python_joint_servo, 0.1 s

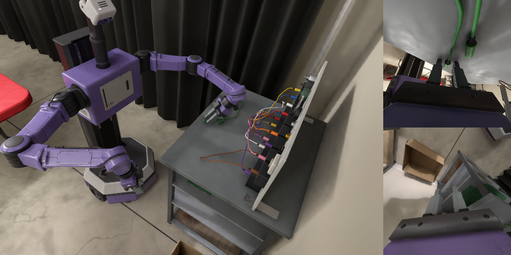R joints 106 67 81 101 -51 -93 16, 543 -296 832, 20 21 -96, -72 70 0, 27. L joints 91 40 92 60 -5 -134 -57, 548 227 818, -42 -44 -79, 73 -68 0, 27. Torso joints 550. Base. Camera 923 -604 1674, -35 60 -72, 82 57 8
right.servo_j([1.848, 1.164, 1.420, 1.757, -0.894, -1.628, 0.273])
right.gripper.move(0.027)
left.servo_j([1.584, 0.695, 1.609, 1.055, -0.096, -2.337, -0.991])
left.gripper.move(0.027)
torso.move(0.550)
base.move(0.000, 0.000, 0.000)

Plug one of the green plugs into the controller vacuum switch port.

left.servo_j([1.583, 0.694, 1.608, 1.053, -0.095, -2.337, -0.991])
left.gripper.move(0.000)
